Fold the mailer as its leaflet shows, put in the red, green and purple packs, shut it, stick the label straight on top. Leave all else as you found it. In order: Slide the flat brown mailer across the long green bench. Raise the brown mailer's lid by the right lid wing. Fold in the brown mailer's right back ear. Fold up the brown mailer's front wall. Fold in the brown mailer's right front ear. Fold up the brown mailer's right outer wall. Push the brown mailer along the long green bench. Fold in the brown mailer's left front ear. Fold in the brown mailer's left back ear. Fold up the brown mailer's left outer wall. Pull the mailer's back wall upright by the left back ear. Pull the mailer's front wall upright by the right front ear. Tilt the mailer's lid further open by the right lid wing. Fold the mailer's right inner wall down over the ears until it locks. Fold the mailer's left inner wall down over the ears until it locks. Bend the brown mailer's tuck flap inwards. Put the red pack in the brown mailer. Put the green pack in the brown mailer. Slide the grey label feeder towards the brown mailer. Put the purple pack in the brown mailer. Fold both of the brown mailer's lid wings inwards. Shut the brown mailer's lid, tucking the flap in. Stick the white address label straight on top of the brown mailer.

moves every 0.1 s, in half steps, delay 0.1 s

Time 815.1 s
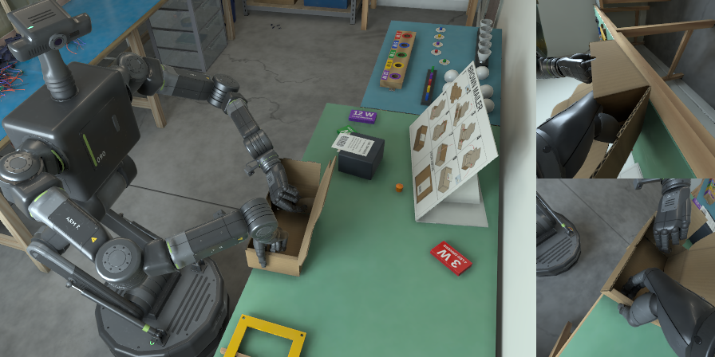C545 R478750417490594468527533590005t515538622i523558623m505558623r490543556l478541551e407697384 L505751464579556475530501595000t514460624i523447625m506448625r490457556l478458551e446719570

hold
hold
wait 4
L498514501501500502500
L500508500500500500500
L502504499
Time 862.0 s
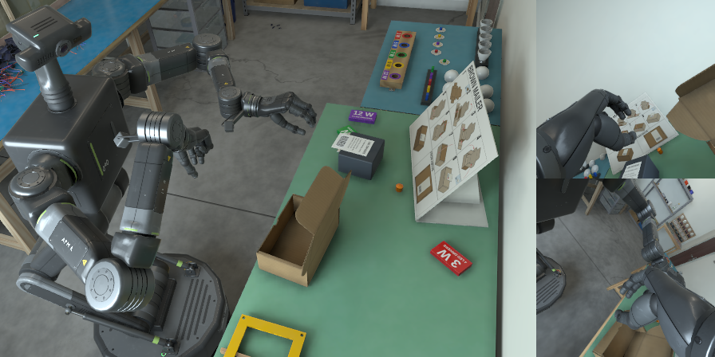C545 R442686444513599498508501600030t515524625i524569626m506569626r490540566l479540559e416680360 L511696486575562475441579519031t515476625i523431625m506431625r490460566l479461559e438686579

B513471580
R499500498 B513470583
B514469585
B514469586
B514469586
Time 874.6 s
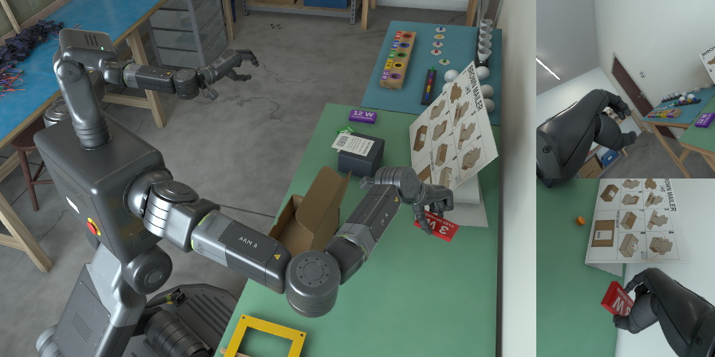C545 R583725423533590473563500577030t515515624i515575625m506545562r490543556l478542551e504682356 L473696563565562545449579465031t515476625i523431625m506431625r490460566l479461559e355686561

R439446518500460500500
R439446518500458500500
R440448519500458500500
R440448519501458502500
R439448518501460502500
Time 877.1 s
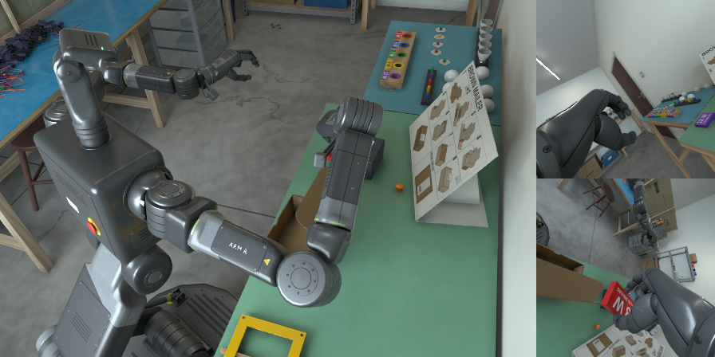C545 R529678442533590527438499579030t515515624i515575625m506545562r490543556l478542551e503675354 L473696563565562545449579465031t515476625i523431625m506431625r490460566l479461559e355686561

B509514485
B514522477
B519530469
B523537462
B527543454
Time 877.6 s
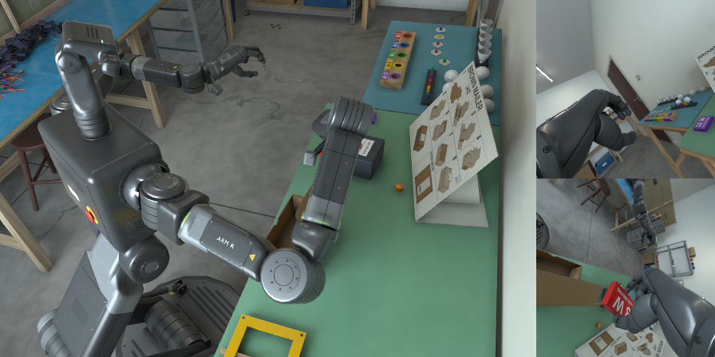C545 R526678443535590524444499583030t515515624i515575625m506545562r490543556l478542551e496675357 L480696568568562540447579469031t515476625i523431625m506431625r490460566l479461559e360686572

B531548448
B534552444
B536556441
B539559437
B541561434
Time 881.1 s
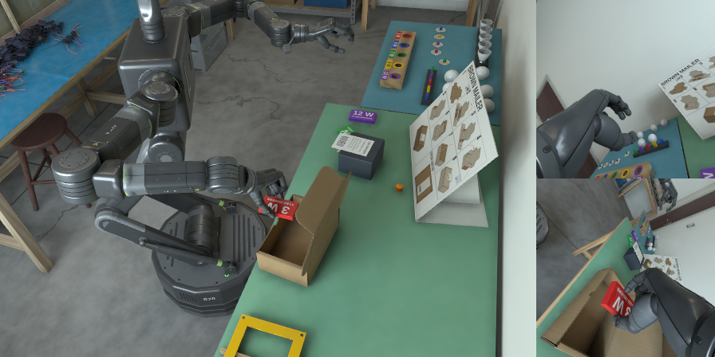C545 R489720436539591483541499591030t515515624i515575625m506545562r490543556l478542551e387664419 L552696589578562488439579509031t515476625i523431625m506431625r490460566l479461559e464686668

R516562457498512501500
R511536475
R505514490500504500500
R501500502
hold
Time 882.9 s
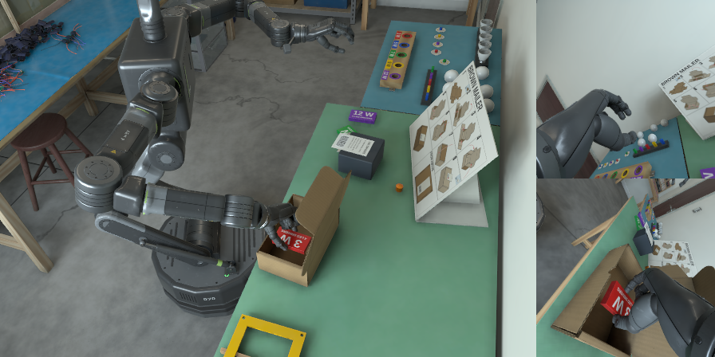C545 R496741428538591481547500588030t516515624i515575625m506545562r490543556l478542551e397668416 L552696589578562489439579509031t515476625i523431625m506431625r490460566l479461559e464686668

R507544496
R507538499
R506530498
R504524499
hold
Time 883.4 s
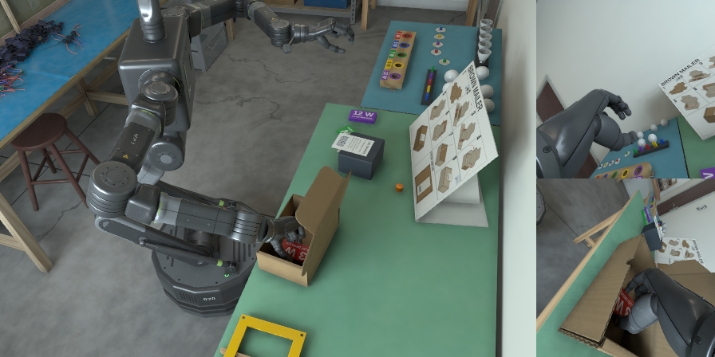C545 R498753427538590480547500589030t516515624i515575625m506545562r490543556l478542551e403671415 L552696589578562488439579509031t515476625i523431625m506431625r490460566l479461559e464686668

R500504503t500515498
hold
hold
hold
Rt500508499i500493499
Rt501500500i501500500
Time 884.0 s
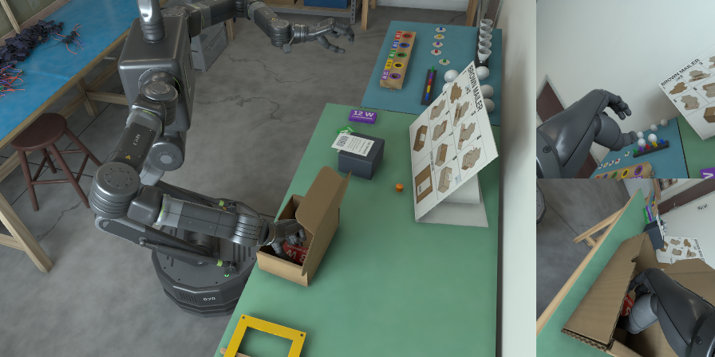C545 R498755427538590480547500588031t515515624i515576625m506545562r490543556l478542551e404672415 L552696589578562489439579509031t515476625i523431625m506431625r490460566l479461559e464686668

Rt500499500i500501500
Rt500498500i500501500
Rt500498500i500502500
Rt500498500i500502500
Rt500495500i500507500m500499504r500498504l501498502
R501496502t500496500m500498507l501498503
Rt500498500m500498508r500498507l501498506
Rm500500506
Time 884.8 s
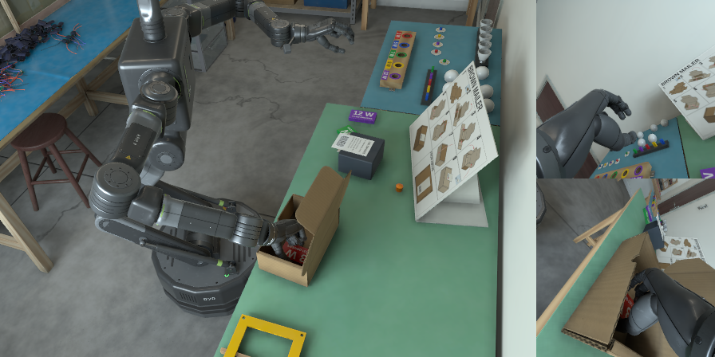C545 R498755427538590480547500588039t515509624i515583625m506543568r490541559l479540553e404672415 L552696589578562488439579509031t515476625i523431625m506431625r490460566l479461559e464686668

Rm500501505l500499503
Rr500500502l500500502
R498490501m500500502r500500502l500500502
R495480504498500501500r500500502
R491460505
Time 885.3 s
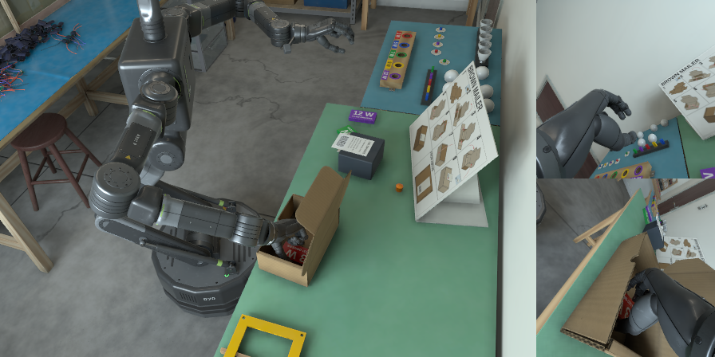C545 R498754426538590480547500588040t515509624i515584625m506544574r490541565l479539559e404672415 L552696589578562488439579509031t515476625i523431625m506431625r490460566l479461559e464686668

R488438508
R484416509501502502500
R476398512
R464396507
R452400496
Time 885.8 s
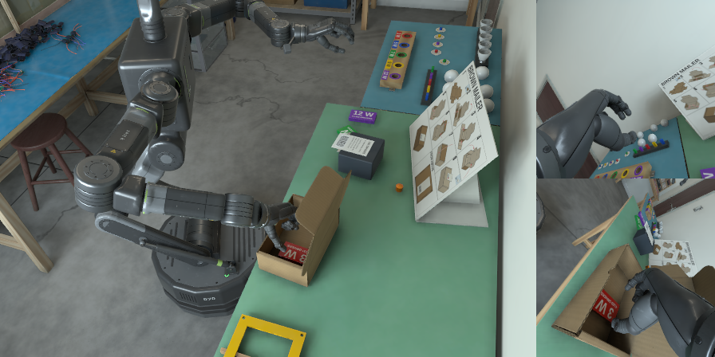C545 R494737428537591480547500588040t515509624i515584625m506544574r490541565l479539559e396668416 L552696589578562488439579509031t515476625i523431625m506431625r490460566l479461559e464686668

R440416485
R439434478
R450458482
R474478491
R493492498
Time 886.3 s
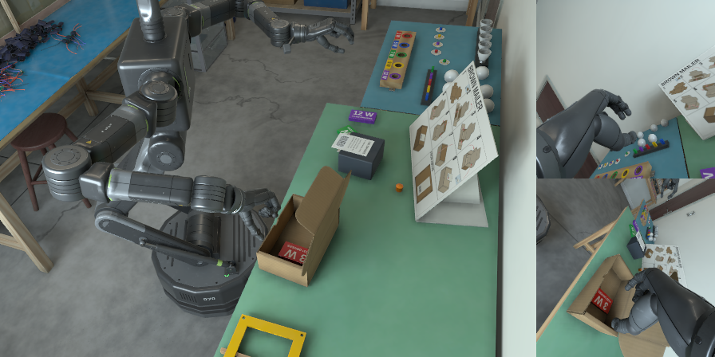C545 R481721424537591480547500588040t515509624i515584625m506544574r490541565l479539559e381663422 L552696589578562488439579509031t515476625i523431625m506431625r490460566l479461559e464686668

hold
hold
hold
hold
R508486525500502500500t500495500i500506500
R516472552500506500500t500492500i500509500
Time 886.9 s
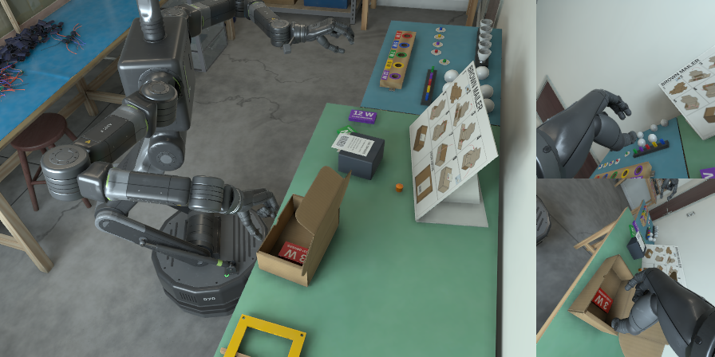C545 R481721424537591480547500588040t515509624i515584625m506544574r490541565l479539559e380663422 L552696589578562488439579509031t515476625i523431625m506431625r490460566l479461559e464686668

R523458580499510498500
R528450595499512498500
R531446602499512498500
R534446605500512500500
R537452605502514499500
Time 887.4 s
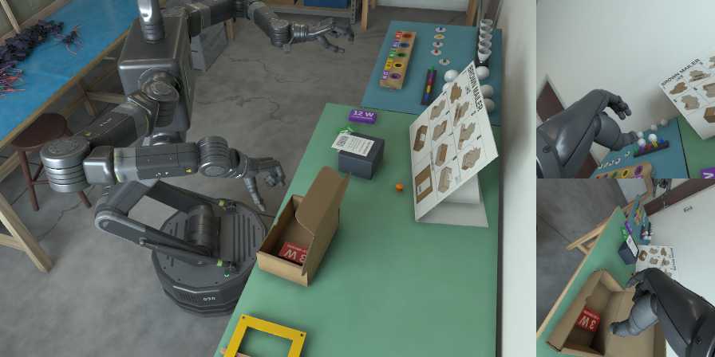C545 R487710443535590476554501584052t515501624i515593625m506544574r490541565l479539559e383658422 L552696589578562489439579509031t515476625i523431625m506431625r490460566l479461559e464686668

R541460604502514499500
R548476603502514499500e596518471
R557490601501514502500e628558462
R564500600500514500500e660602466
R567504595502516499500e680638484
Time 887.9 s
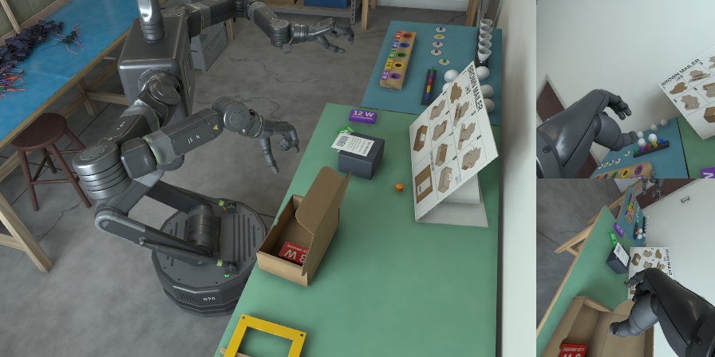C545 R498704467532591473563501578052t515501624i515593625m506544574r490541565l479539559e402659416 L552696589578562489439579509031t515476625i523431625m506431625r490460566l479461559e464686668

R567506595502516499500e693654517
R567504598502516499500e693636549
R568504602499514498500e684604575
R568504605499514498500e664570589
R567504603499514498500e640540594
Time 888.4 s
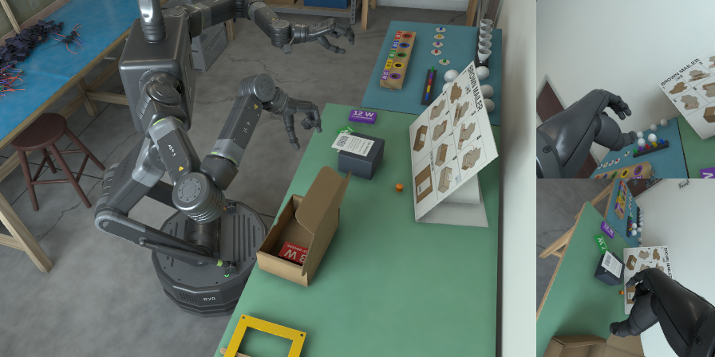C545 R514706489529591469572500569052t515501624i515593625m506544574r490541565l479539559e446689422 L552696589578562489439579509031t515476625i523431625m506431625r490460566l479461559e464686668

R564506603500514500500e622524598
R564508600499514498500e609516604
R564508600499514498500e595514603
R563514596499514498500
R560522593502514499500
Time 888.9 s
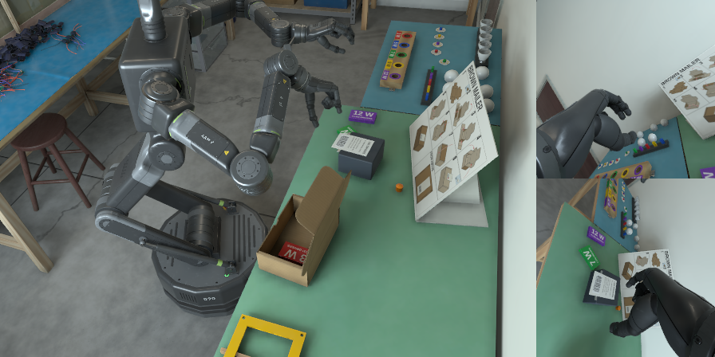C545 R530708513525590466580501560052t515501624i515593625m506544574r490541565l479539559e475696445 L552697589578562489439579509031t515476625i523431625m506431625r490460566l479461559e464686668

R551544585502512499500
R545560577502510499500
R539578571500510500500
R540584569502510499500
R537588568500508497500
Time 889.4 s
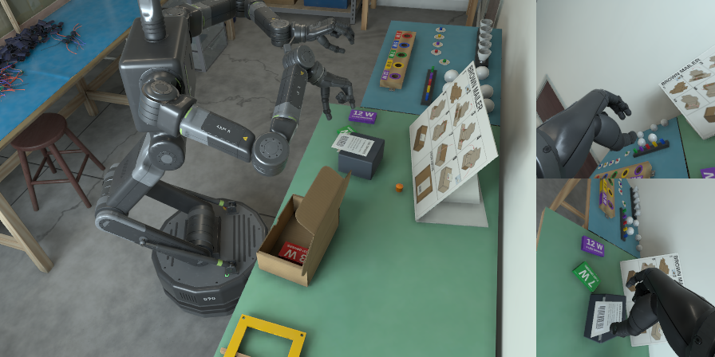C545 R542721532521591463586501551052t515501624i515593625m506544574r490541565l479539559e486701466 L552696589578562488439579509031t515476625i523431625m506431625r490460566l479461559e464686668

R536586567500508497500
R531578558500508500500
R526564546502506499500
R516540528502504499500
hold
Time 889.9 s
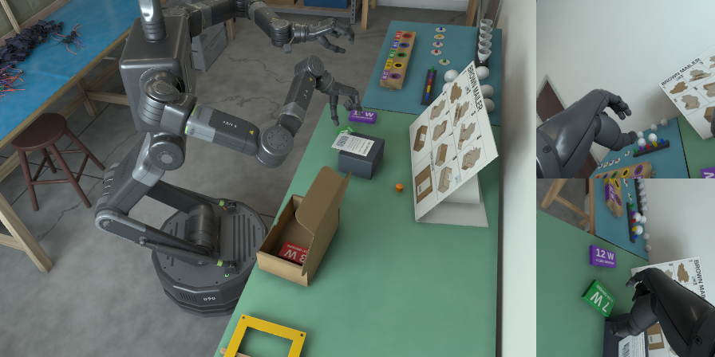C545 R550739547519590462589501546052t515501624i515593625m506544574r490541565l479539559e488709482 L552696589578562488439579509031t515476625i523431625m506431625r490460566l479461559e464686668

hold
hold
hold
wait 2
R496500495
hold
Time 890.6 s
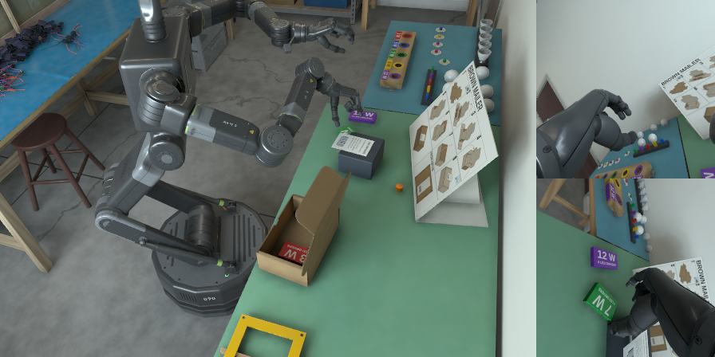C545 R550740547519590462589500545052t515501624i515593625m506544574r490541565l479539559e487710483 L552696589578562488439579509031t515476625i523431625m506431625r490460566l479461559e464686668

hold
hold
R499522496
R502546493
R502564493501500502500
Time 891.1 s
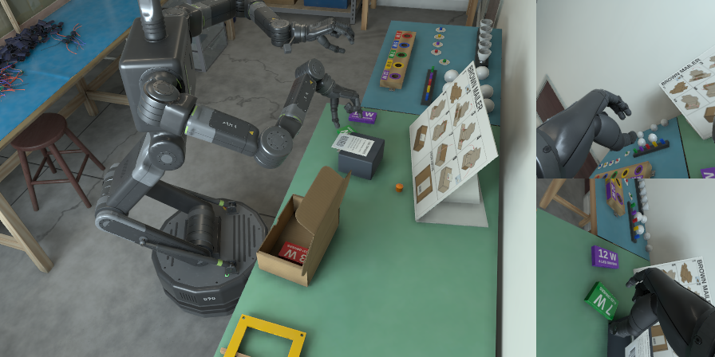C545 R550743547519590462589500545052t515501624i515593625m506544574r490541565l479539559e487710483 L552696589578562488439579509031t515476625i523431625m506431625r490460566l479461559e464686668

R503560495
R499550496
R499536498
R499518498
hold
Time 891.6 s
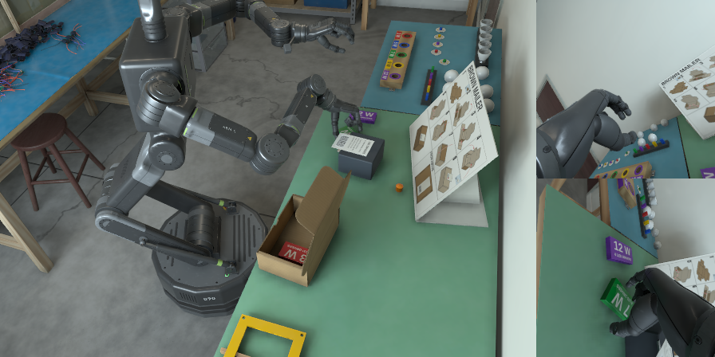C545 R551755546519591462589500545052t515501624i515593625m506544574r490541565l479539559e484716483 L552696589578562488439579509031t515476625i523431625m506431625r490460566l479461559e464686668

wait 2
Rt500505500i500494500
hold
Rt500505500i500494500
Rt500505500i500494500
Rt500505500i500494500
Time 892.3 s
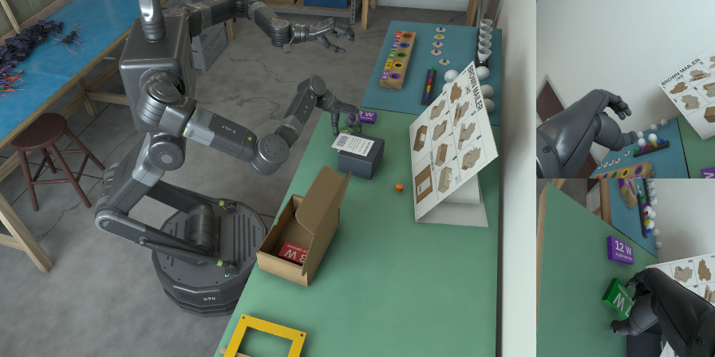C545 R551755546519591462589500545045t515506624i515587625m506544574r490541565l479539559e484716483 L552696589578562488439579509031t515476625i523431625m506431625r490460566l479461559e464686668

Rt500505500i500494500
Rt500504500i500495500
Rt500504500i500495500
Rt500503500i500495500
Rt500504500i500495500
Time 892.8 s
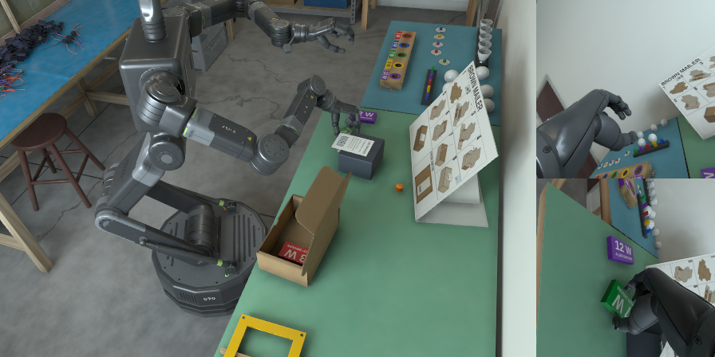C545 R551755546519591462589500545034t515512624i515578625m506544574r490541565l479539559e484716483 L552696589578562488439579509031t515476625i523431625m506431625r490460566l479461559e464686668

Rt500504500i500495500
hold
Rt501510499i501491499m500500497r500500498l500500498
Rt501515498i501486497r500500497l501500497
Rm500500497
Rt501516498i502485497m500500497r500500497l501501497
Rm500500497r500500497
